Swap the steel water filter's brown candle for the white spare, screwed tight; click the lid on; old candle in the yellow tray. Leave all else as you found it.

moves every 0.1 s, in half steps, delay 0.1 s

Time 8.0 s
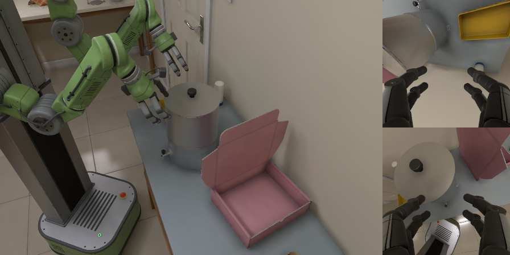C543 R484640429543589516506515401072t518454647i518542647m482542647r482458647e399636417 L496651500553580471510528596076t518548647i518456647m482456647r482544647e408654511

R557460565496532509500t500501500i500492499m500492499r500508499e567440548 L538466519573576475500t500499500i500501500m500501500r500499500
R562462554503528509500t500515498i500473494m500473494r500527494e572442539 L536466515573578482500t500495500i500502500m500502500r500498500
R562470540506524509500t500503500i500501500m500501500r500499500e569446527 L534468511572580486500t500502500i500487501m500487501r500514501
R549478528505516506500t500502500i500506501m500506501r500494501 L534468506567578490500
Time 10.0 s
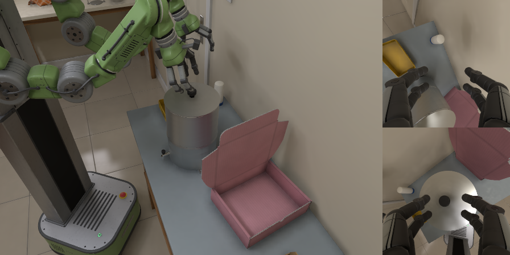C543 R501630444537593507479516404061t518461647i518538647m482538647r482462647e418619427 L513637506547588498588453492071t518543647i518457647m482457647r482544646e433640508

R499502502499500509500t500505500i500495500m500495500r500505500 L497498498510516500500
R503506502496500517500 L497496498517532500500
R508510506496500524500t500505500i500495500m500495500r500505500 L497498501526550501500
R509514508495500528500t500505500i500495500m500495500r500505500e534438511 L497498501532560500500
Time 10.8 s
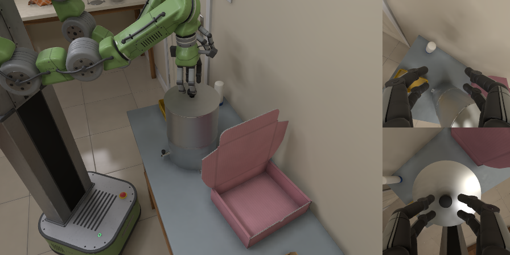C543 R504636447506600501476502403043t518471647i518530647m482530647r482470647e428602430 L513637506547588499568463436071t518544647i518457647m482457647r482544646e433640508

R498528499t500505500i500495500m500495500r500505500 L497496498500500500500
R497524498499500502500t500505500i500495500m500495500r500505500
R497520498t500505500i500495500m500495500r500505500
R497514501t500505500i500495500m500495500r500505500
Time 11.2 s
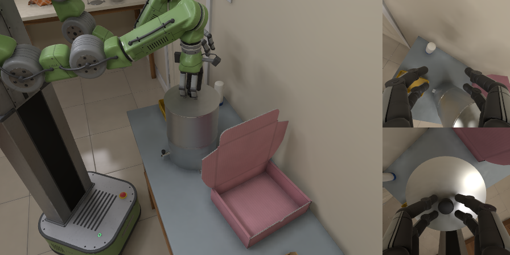C543 R504643447500600500476499403031t518477647i518524647m482524647r482476647e431601431 L513637506547588499567463435071t518543647i518457647m482457647r482544646e433639508

Rt500505500i500495500m500495500r500505500 L496498499
Rt500505500i500495500m500495500r500505500
Rt500505500i500495500m500495500r500505500
Rt500505500i500495500m500495500r500505500
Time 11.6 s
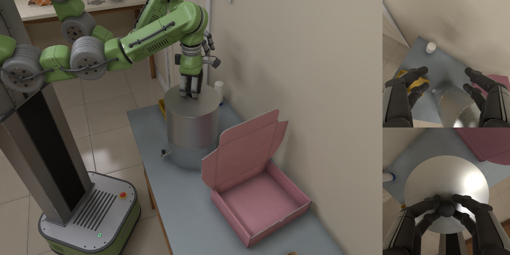C543 R504644447500600500476500403019t518483647i518518647m482518647r482482647e431602431 L513637506547588499567463436071t518543647i518457647m482457647r482544646e433640508

Rt500505500i500495500m500495500r500505500
Rt500505500i500495500m500495500r500505500
Rt500501500i500494500m500495500r500505500
Rt500499500i500497500m500494500r500506500
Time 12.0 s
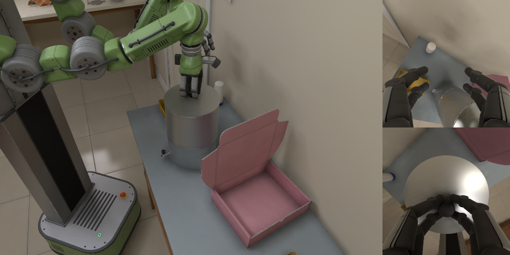C543 R504644447500600500476500403010t518488647i518514647m482514647r482487647e431602431 L513637506547588499567463436071t518543647i518457647m482457647r482544646e433640508

Ri500500499m500499499r500506499
Rm500500499r500507499
Rt500502499i500496498m500496498r500503498
R497498498t500512495i500482493m500481492r500517492
Rt500522489i500468483m500467482r500530482
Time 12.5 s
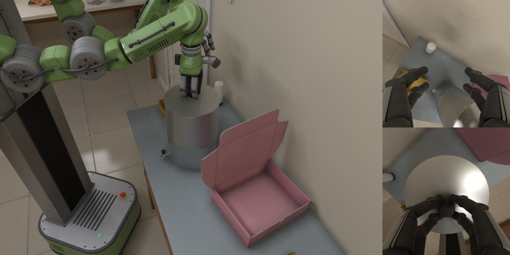C543 R504644447500600500476500403009t518488647i518513647m482512647r482491647e431602431 L513637506547588499567463436071t518543647i518457647m482457647r482544646e433640508

Rt500527484i500461475m500461474r500537474
Rt499521488i500468479m500468479r500532479
Rt499522487i500466477m500466476r500535476
L494496498
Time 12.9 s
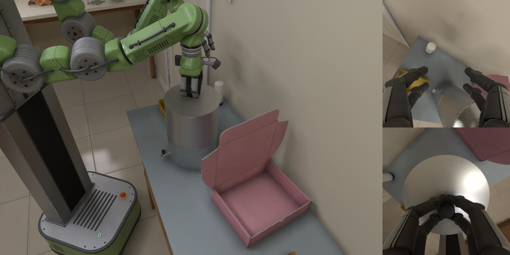C543 R504645447500600500476500403000t519494644i518506645m482506645r482494645e431602431 L513637506547588499567463436071t518543647i518457647m482457647r482544646e433639508

L492494497
hold
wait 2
R496484499
R496476499
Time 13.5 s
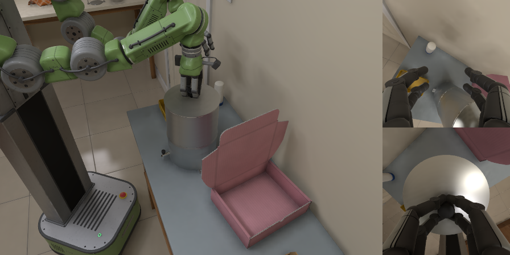C543 R504645447500600500476500403000t520494644i518506645m482506645r482494645e431602431 L513636505547588499567463436071t518543647i518457647m482457647r482544646e433639508

R496466499 L494496498
R492474497t499516491i500473484m500473484r500528484 L493496496500502500500
R495470497t499515492i500474485m500474485r500527485 L492498480503506502500
R496464492t499518490i500471482m500471482r500530482 L492500458505512506500
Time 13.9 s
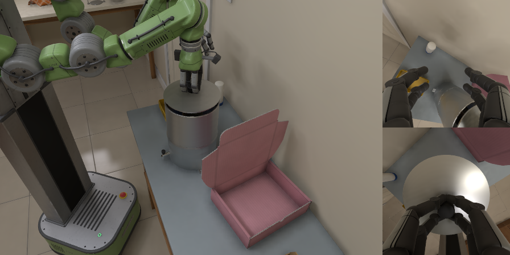C543 R504640447500600500476500403000t520494644i518506645m482506645r482494645e431599431 L513636505547588498567463435071t518543647i518457647m482457647r482544646e433639508

R491462474499504497500t499520488i500468479m500467478r500533478 L489500437506520509500
R484464453500510493500t499522487i500467477m500466477r500535476 L486500421508524510500
R473474429498514489500 L484498409508528510500
R466486407497518483500 L483496404508532513500
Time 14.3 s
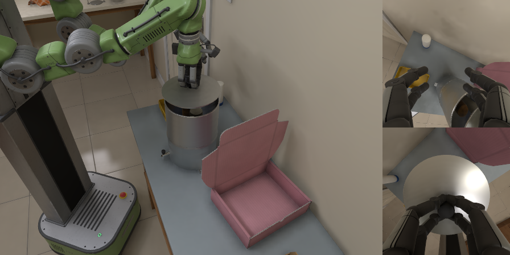C543 R502631440504600499471501404000t520494644i518506645m482505645r482494645e426597426 L511637490540592497558472423071t518543647i518457647m482457647r482544646e431633501

R464494396498522482500 L483498401507532514500
R464496396498522482500 L483500401505532513500
R465496394496524481500 L483500404505532511500
R467496395496524481500 L485500408503532509500
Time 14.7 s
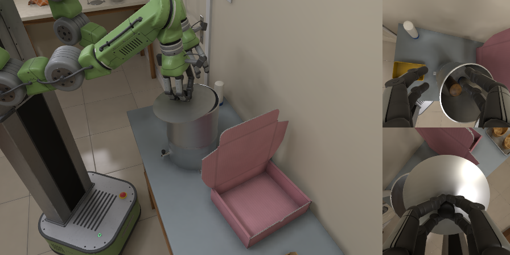C543 R496630420517599497459504409000t520494644i518506645m482505645r482494645e417605419 L507637471530595494542481411071t518543647i518457647m482457647r482544646e432626495

R467496395499524480500 L486500413500530510500
R468494398500524478500 L487500426500524510500
R468494405502522479500 L488500443500520507500
R471494415502520482500 L491498460499514504500
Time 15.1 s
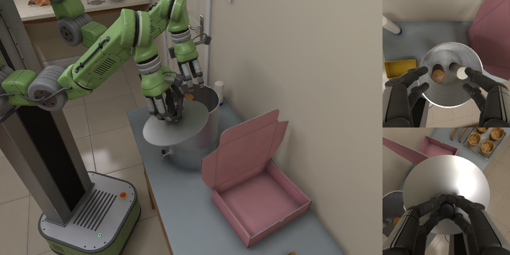C543 R489629395533594491443513419000t520494644i518506645m482505645r482494645e405617408 L504638450519598491521487403071t518544647i518457647m482457647r482544646e435619486

R479496435502514487500 L495498482
R486496457501510491500 L497498498498502499500
R491498482
R497496498498502499500 L499498504
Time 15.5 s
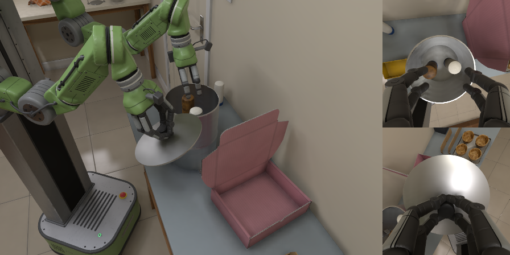C543 R485628382541591490437520425000t520495644i518506645m482505645r482494645e402620405 L503638446518598490517487402071t518544647i518457647m482457647r482544646e436619485

hold
R499498502
R497498501
hold
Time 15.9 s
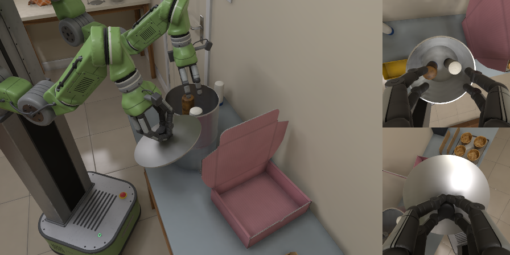C543 R485628382541591489436520426000t520495644i518506645m482505645r482494645e402621404 L504638447518598490517486402071t518544647i518457647m482457647r482544646e436619485

R498498503 L498498503
hold
Re478460507 L498500503
hold
hold
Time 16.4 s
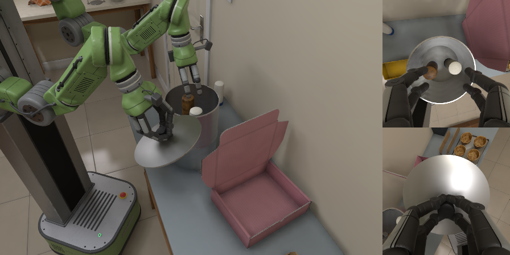C543 R485628382541591489436520426000t520495644i518506645m482505645r482494645e402621404 L504638447518598490517486402071t518544647i518457647m482457647r482544646e436619485

hold
L496502509504504505500t500494500i500506500m500506500r500494500
L494506520508508510500t500489500i500511500m500511500r500489500
L491512528510512514500t500488500i500512500m500512500r500488500
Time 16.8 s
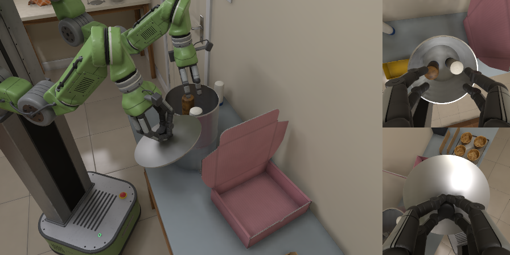C543 R485628382541591489436520426000t520495644i518506645m482505645r482494645e402621404 L503639448515598491515489402066t518541647i518459647m482459647r482542646e436618485

L489518531510514514500t500488500i500512500m500512500r500488500
L491526528510512514500t500493500i500507500m500507500
L491530523508510513500t500492498i500511498m500511498r500489498
L493534517506506509500t500498500i500502500m500502500r500498500
